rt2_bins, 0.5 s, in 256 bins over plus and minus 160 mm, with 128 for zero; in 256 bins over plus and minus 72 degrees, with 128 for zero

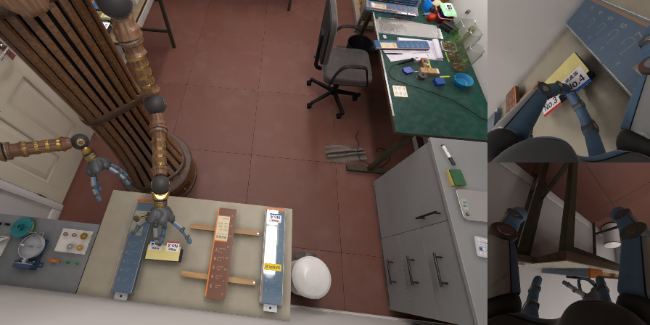R 312 -232 -6, 67 -4 -74, 51 75 42, 195, tips 0 -110 179, 110 0 179, 0 109 179, -110 0 179. L 753 -143 64, 62 -52 -59, -64 -77 0, 195, tips 0 147 156, 9 0 177, 0 -139 161, -7 0 176. Base. Camera 1106 82 1262, -35 26 -90, 59 81 0

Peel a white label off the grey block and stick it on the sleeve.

0 128 128 128 128 128 128 0 128 128 128 128 128 128 128 128 128 128 128 128 130 127 133 128 128 128 0 128 128 128 128 128 128 128 128 128 128 128 128 128 128 128
